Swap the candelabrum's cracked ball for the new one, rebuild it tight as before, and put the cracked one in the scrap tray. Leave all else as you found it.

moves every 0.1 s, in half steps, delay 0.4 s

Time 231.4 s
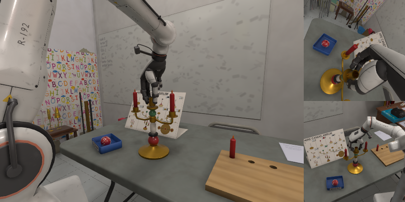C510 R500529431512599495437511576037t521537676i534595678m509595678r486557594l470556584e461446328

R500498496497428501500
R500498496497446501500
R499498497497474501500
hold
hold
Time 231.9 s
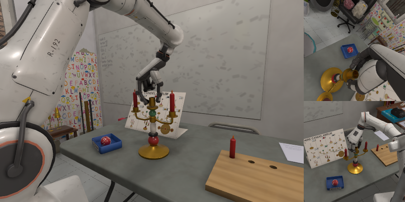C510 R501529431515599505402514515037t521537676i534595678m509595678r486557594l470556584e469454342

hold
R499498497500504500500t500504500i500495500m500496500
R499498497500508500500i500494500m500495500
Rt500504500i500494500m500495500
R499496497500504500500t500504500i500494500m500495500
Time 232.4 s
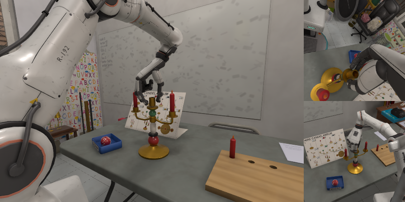C510 R500529431514599506401514498037t521537676i534595678m509595678r486557594l470556584e470456345

R499496497500504500500t500500501i500494500m500495500
R499496497500504500500t500499500i500494500m500495500
Ri499499499m500495500
R500498496501502498500t501506498i499497498m500499499r500501499
R500498496501504498500t501511498i499495498m499498498r500501496l500500497
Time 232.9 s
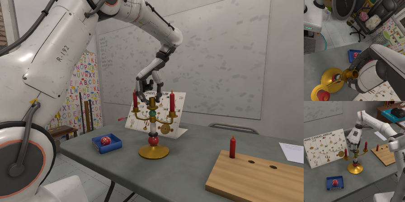C510 R500529431514599505401514503026t521541677i534588679m509589678r486557594l470556584e470455345

R502498496500506500500t501514497i499493498m499496497r500500496l501500496
R499498497500518500500t501511498i499494499r500500496
R498498499500534500500t501508498m500497499r500500496l501501496
R498498499503558499500t502508498r500500496
R500498500503580499500t502510498i499494498m500496499r499500496l500501497
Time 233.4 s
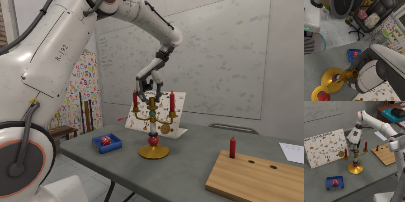C510 R500529431514599504401514507022t521543676i534586678m509587677r486557591l470556582e470455344

R500498500503586499500t502512498i499493498r499501496l500501497
R500498500504586497500t502512497r500501496l500501497
R501498498504582497500r500501496l500501497
R503498499504578497500t503512497r500501497l500501497
R503498499504572497500i498493498r499502498
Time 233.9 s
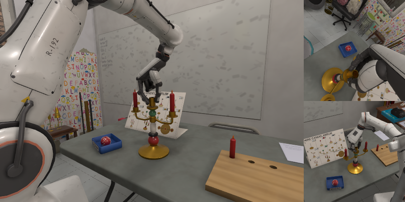C510 R500529431514599496417514553022t520542677i534585678m509586677r486557586l470557577e464449334

R501498498502566496500
R501498498502564496500r499502499l500501499
R503498499502560496500
R503498499502560496500
R504498497500560496500
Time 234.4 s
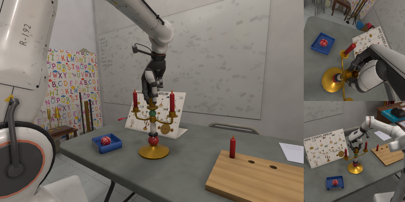C510 R501529431508599487476515596022t520543677i534586678m509586678r486559581l469559573e455443322

R502498496500558496500
R502498496500558496500
R504498497499560497500
R504498497499564497500
R504498497497568496500
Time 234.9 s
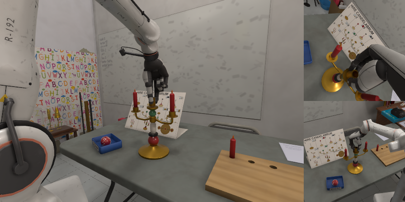C510 R501529431499599485538514591022t521543677i534586679m509586678r485560580l469560572e450442317

R502498496497576496500
R503498495498588499500
R503496495498596499500
R503498495496600498500
R503498495496600498500
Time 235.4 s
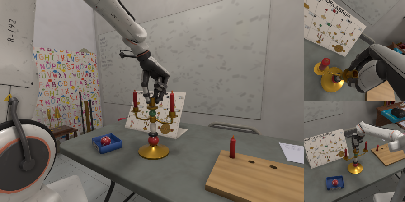C510 R501529431490599489586514550022t521543677i534586679m509586678r485560580l469560572e450443321

R501498494497602501500
R501498494497602501500
R499498493496602503500
R498498495496602503500
R498498495498602504500
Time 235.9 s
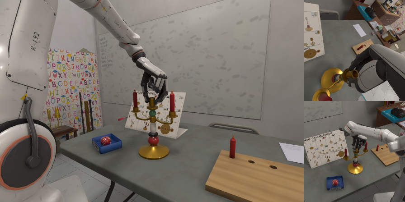C510 R501529431486599501594514467022t521542677i534585678m509586678r485560580l469560572e453449339

R496498495500600504500
R496498495501602503500
R495500497501596503500
R495500497500588504500
R495498497500582504500
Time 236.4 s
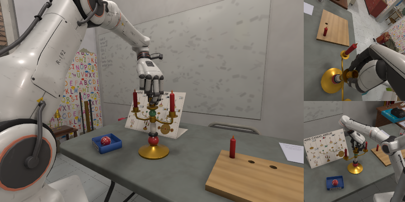C510 R501529430494599513515514402022t520543677i534585678m509586678r485560580l469560572e462460356

R495498497503578504500
R496498498504576502500
R496498498504566502500
R496498498504558502500
R498498499504538502500
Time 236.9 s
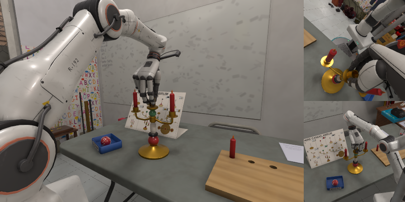C510 R501529430506599513436514424021t521543677i534585678m509586678r485560580l469560572e470464357

hold
hold
R499498497504494502500t503510497i499494498r500501499
R499498497504492502500t501505499i499497499m500498499
R498498499502492501500t499500500i500501500m500501500r500499500
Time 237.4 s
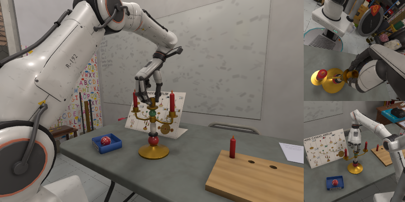C510 R501529430511599509411514458021t520543677i534585678m509586678r485560580l469560572e471461353

R499498497500492500500t499499500r500499500
R499498497500482500500t499499500i500502500m500502500
R499498497500466500500t500498500i500502500m500502500
R502498496500448500500t500497500i500504500m500504500
R502498496500434500500t500494500i500508500m500506500r500497504l501498505
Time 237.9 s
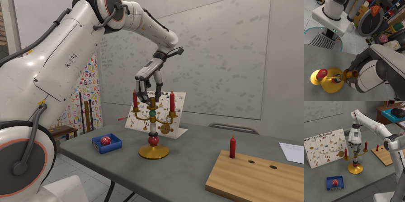C510 R501529430510599512413514452024t521542677i534587679m509587678r486560580l469560572e471461353

R502500496498426499500t500497500r500498509l500498504
R501500498498422499500t501500500m500503500r500499507l501497508
R501500498498418499500i499501500r500500504l500500505
R504498497498408499500r500500503l500501504
R504498497498400499500r500500503l501500502
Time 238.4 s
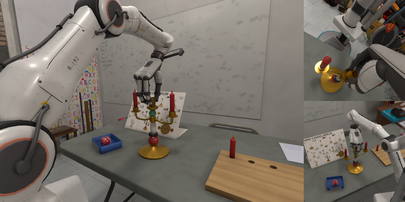C510 R501529430503599516442515420035t520537677i534593679m509593678r486558582l469558575e469464357

R504498497499396497500r500500503l501500502
R503496499499396497500r500500503
R502496501499396497500r500500503l500499502
R502496501501398498500
R501496503501396498500
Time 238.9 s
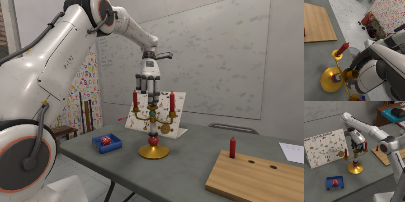C510 R501529430489599512534515407036t521538677i533596679m509595678r486557591l469557582e460458354

R499494502501398498500l501499501
R497496501503396499500
R497496501504396500500
R497496501504404500500
R497496501504406500500
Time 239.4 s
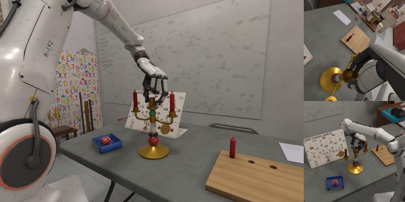C510 R501529431484599496596515476036t521538677i533596679m509595678r486557593l469556584e453448337

R496496498504416500500
R497496496504424500500
R499498497504432500500
R498498499504438502500
R498498499504440502500
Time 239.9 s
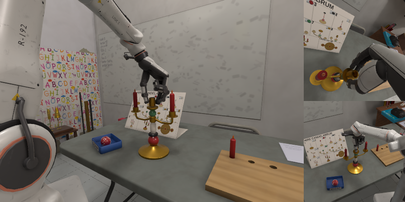C510 R501529431493599485577515562036t521538677i533596679m509595678r486557594l470556585e450443321

R499496497505442503500
R497496496503442504500
R497496496503440504500
R499498497503440504500
R500500496501438503500
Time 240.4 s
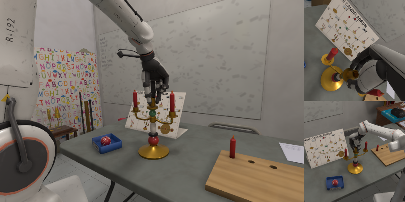C510 R501529431502599484532515593036t521538677i533596679m509595678r486557594l470556585e451442317

R499498497501436503500
R497498496501430503500
R498498495500428504500
R498498495498424504500
R500500496498418504500
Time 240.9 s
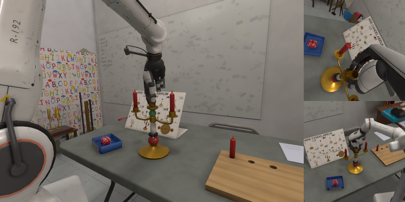C510 R501529431510599488475515596036t521538677i533596679m509595678r486557594l470556585e456444323

R501500494498414504500
R501500494498412504500
R500498496496420503500
R500500496496434503500
R499500497496458503500
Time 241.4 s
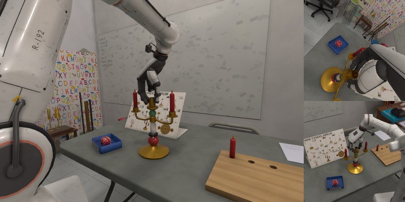C510 R500529431516599500413514546036t521538677i533596679m509595678r486557594l470556585e465449335

R499498497497484501500
hold
hold
R499500497497504501500t500502500i500497500m500499500
R499500497498508499500t500506500i500493500m500495500
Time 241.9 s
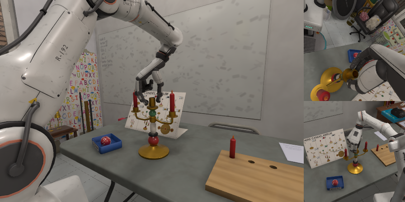C510 R500529431514599507401514497036t521538677i533596679m509595678r486557594l470556585e470456345

R499498497500508500500
Rt500505500i500493499m500495500
R500496496500504500500t500500499i500493499m500495500
Ri500498499m500495500
R499498497500502500500m500495500
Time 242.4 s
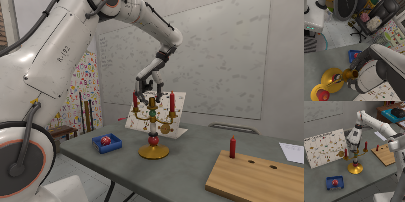C510 R500529431514599505401514501029t521541677i533591679m509592678r486557594l470556585e470456345

R499498497502504501500t500505499i500498499m500500499
Rt501509499i500496500m500499499r500500497l500500498
R500496496501506498500t501510498i499495499r500500496l501500496
R499498497501518498500m500497499r500500496l501501496
R498498499500534500500i499495498r500500496l501501496
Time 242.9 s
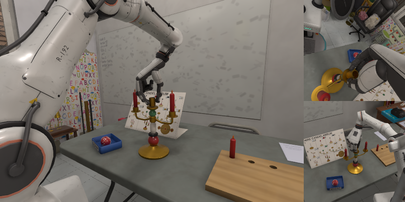C510 R500529431514599504401514504025t521540676i534587678m509586678r486557594l470556585e470455345

R500498500500558500500t501509498m500496498r500500496l501501496
R500498500501578498500t501511498i499494499r500501496
R500496500504586497500t502512497m500495498r500501496l500501497
R500496500504586497500r500501496l500501497
R501498498504580497500i499494498r499501496l500501497
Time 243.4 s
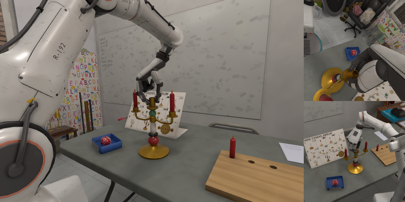C510 R500529431515599499406514531022t521543676i534586678m509586677r486557587l470557579e468452340

R501498498504578497500m500496499r499501497l500501497
R503498499504572497500
R501498498503568495500r500502498l500501498
R501498498503564495500
R503498499502562496500
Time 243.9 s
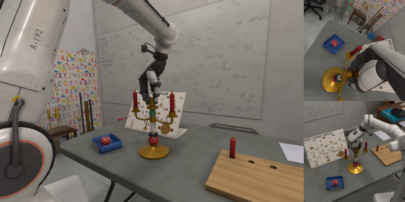C510 R501529431510599488457515589022t521543676i534586678m509586677r486558582l469558574e458445326

R503498499502558496500
R504498497500558496500
R502498496500558496500
R504498497499560497500
R504498497499562497500
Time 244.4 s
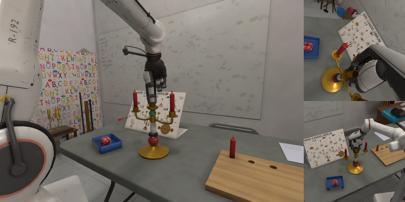C510 R501529431503599485511514598022t521543676i534586678m509586678r486560580l469559572e452442318

R504498497497564496500
R504496497497568496500
R504496497497576496500
R503498495499588497500
R503496495499596497500
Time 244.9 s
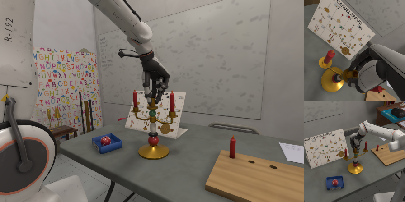C510 R501529431493599487568514572022t521543676i534586678m509586678r486560580l469559572e450442318

R503496495496600498500
R503498495496602500500
R503498495496602500500
R501498494496604500500t503512497r499501499
R499498493497602501500
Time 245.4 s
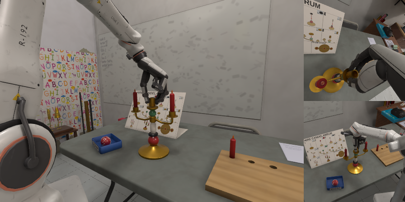C510 R501529431486599497599514496022t521543676i534586678m509586678r486560580l469559572e451445330

R498498495499602502500
R498498495498604504500
R498498495498604504500
R497498496499602502500
R496498495501600503500
